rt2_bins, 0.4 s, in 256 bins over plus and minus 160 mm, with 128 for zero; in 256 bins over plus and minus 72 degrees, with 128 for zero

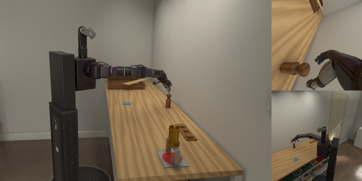R 745 -213 151, 35 -39 -85, 75 67 0, 57, tips 12 4 105, 20 74 105, 5 74 106, -8 34 55, -17 33 50. Base. Camera -668 -1499 627, 61 75 -25, 78 -62 4

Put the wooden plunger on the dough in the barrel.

0 127 128 122 128 128 128 73 128 128 128 128 128 128 128 128 128 128 128 128 128 128 128 128 128 128
